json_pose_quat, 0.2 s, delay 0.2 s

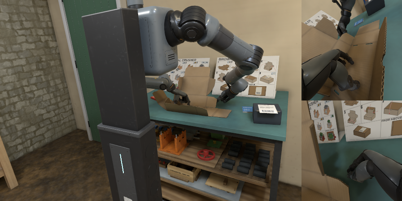R 630 -162 26, -13 74 -66, 98 -2 -22, 0, tips 17 39 124, 24 52 125, 6 44 75, -13 40 67. L 481 27 19, 0 0 -100, -70 72 0, 36, tips 16 -11 123, 27 -84 125, 6 -44 73, -13 -40 65. Base. Camera -665 -506 482, 79 53 -30, 53 -84 -10
{"right": {"position": [0.630, -0.162, 0.026], "rotation": [0.349, -0.682, -0.606, -0.215], "gripper": 0.000, "thumb": [0.017, 0.039, 0.124], "index": [0.024, 0.052, 0.125], "middle": [0.006, 0.044, 0.075], "ring": [-0.013, 0.040, 0.067]}, "left": {"position": [0.481, 0.027, 0.019], "rotation": [0.002, 0.375, -0.927, 0.000], "gripper": 0.036, "thumb": [0.016, -0.011, 0.123], "index": [0.027, -0.084, 0.125], "middle": [0.006, -0.044, 0.073], "ring": [-0.013, -0.040, 0.065]}, "base": [0.000, 0.000, 0.000]}

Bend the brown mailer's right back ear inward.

{"right": {"position": [0.579, -0.138, 0.041], "rotation": [0.407, -0.678, -0.568, -0.228], "thumb": [0.017, 0.043, 0.123], "index": [0.024, 0.049, 0.124], "middle": [0.006, 0.044, 0.072], "ring": [-0.013, 0.040, 0.064]}, "left": {"position": [0.479, 0.030, 0.007], "rotation": [0.003, 0.376, -0.926, -0.007], "gripper": 0.016, "thumb": [0.017, -0.018, 0.123], "index": [0.027, -0.075, 0.124], "middle": [0.006, -0.044, 0.069], "ring": [-0.013, -0.040, 0.061]}}
